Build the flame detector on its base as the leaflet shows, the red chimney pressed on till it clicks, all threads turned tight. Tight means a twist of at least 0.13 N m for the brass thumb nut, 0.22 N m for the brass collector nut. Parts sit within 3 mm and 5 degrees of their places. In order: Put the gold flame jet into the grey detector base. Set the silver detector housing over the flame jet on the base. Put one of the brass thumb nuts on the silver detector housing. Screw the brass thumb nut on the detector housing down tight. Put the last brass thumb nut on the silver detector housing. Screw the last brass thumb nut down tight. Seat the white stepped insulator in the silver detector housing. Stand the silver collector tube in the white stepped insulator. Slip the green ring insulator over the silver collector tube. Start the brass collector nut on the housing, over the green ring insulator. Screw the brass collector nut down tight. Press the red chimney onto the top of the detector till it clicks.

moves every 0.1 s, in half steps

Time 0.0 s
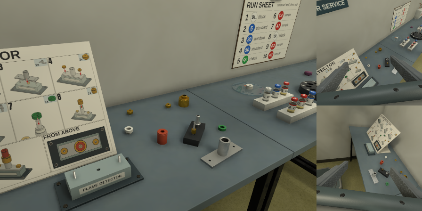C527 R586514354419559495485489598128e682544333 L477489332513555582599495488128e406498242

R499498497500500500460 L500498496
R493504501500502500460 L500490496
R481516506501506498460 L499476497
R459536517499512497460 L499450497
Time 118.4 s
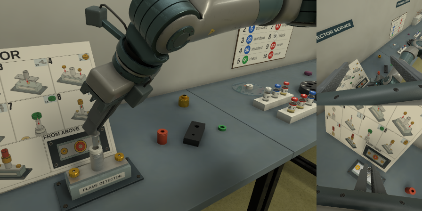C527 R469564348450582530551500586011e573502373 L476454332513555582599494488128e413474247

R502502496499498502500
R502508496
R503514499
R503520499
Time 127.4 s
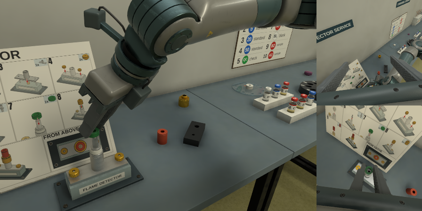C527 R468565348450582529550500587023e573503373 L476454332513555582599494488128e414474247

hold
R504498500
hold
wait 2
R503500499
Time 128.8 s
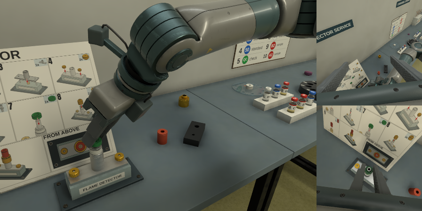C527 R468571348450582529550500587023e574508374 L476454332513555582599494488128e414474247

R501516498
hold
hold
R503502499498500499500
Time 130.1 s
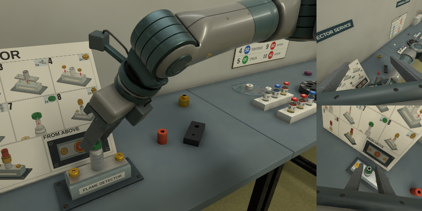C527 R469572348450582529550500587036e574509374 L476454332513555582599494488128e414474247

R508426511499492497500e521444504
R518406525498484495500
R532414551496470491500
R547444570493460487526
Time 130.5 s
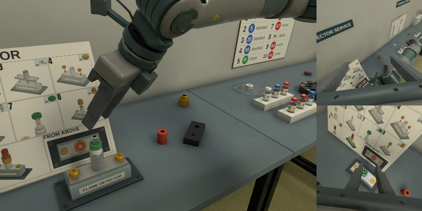C527 R471559352450583524543500590036e580499375 L476454331513555582599494488128e414474247

R557482589493452483500
R562508598494446481500
R566526602497442480500
R569534606499438481500
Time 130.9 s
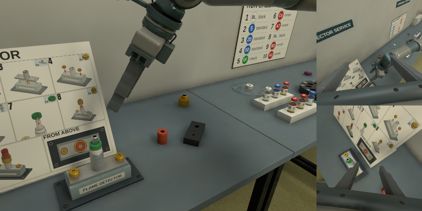C527 R481559368455589506514500599062e595499377 L476454332513555582599495488128e414474247

R571536610501436480500
R575538616502434479500
R577538620505434478500
R578540622507432479500
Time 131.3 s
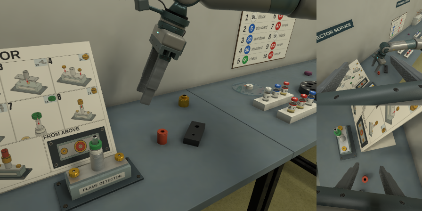C527 R493565388467594491476501597062e599504377 L476454332513555582599495488128e414474247

R578540622511432479500e462512498
R580538623513432480500e450506496
R579538625516434479500
R578538627517434480500
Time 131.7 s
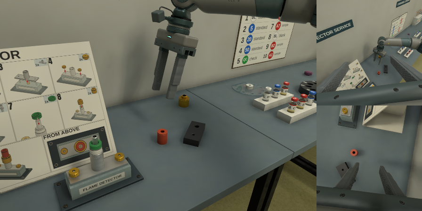C527 R507573410482597486440501580062e593506377 L476454332513555582599495488128e414475247

R578536631520432483500
R576536630522432484500
R575538625523434487500
R569536618523440487500
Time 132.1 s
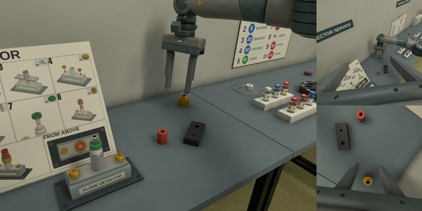C527 R520579432495600492414500551062e582508376 L476454332513555582599495488128e414475247

R552538590518454491500
R534538556513470493500
R517530524
R507514508506494497500
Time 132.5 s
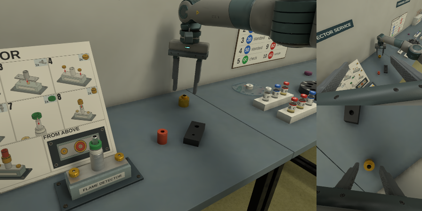C527 R527586445499600498405500532062e572513373 L476454332513555582599495488128e414475247

hold
hold
hold
hold
hold
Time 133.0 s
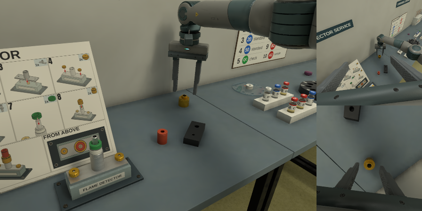C527 R527586446500600500405500531062e572513373 L476454332513555582599495488128e414475247

R500498491
R501496489
R501496489
hold
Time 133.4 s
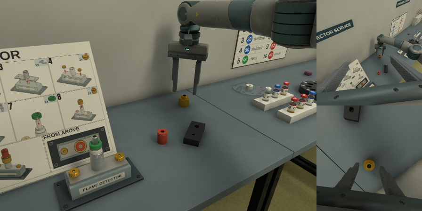C527 R526586445500600500405500531062e574513374 L476454332513555582599495488128e414475247

hold
hold
R503508495
R503520495
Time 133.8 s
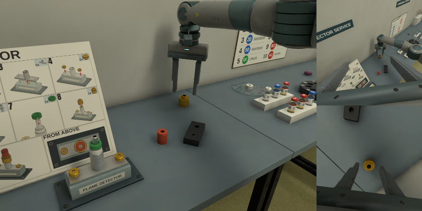C527 R526587445500600500405500531062e574513374 L476454332513555582599495488128e414475247

R505538496
R505548496
R503546495
R503534495
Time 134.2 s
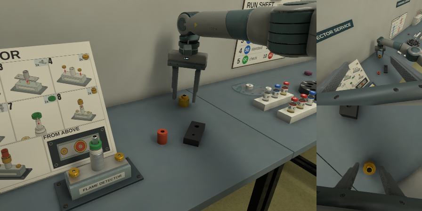C527 R527595445500600500405500531062e572517373 L476454332513555582599495488128e414475247

R503518495
R503506495502500501460
R503498495502500501460
R503498495500500500460
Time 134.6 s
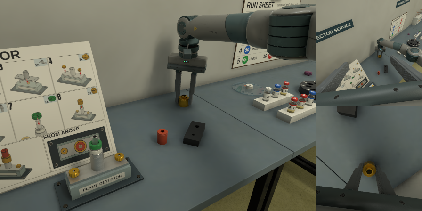C527 R527597445500600500405500531037e572519373 L476454332513555582599495488128e414475247

R503496495500500500490
R501494494500500500490
R502480492500500500490
R499462488500498500500
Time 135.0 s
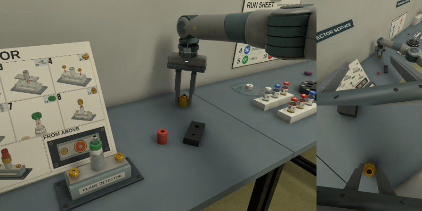C527 R526596445500600500405500531038e571519372 L476454332513555582599495488128e414475247

R489446469500488500500
R476438447500476500500
R463440424500464500500
R450444402499450502500
